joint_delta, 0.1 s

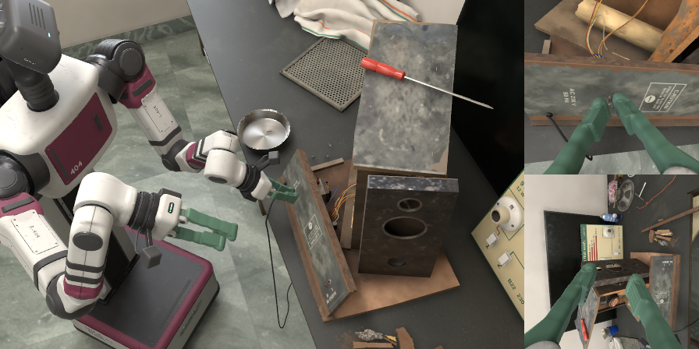R joints 75 38 90 -131 100 -75, 581 -142 480, 80 34 -50, -50 -11 -86, 38. L joints 23 -5 116 148 97 50, 529 187 118, 62 39 -68, 74 -59 33, 6. Torso joints 697. Camera 933 -523 1349, -33 48 -81, 88 46 -8

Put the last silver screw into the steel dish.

R500500501499501500500 L478511604471561476494
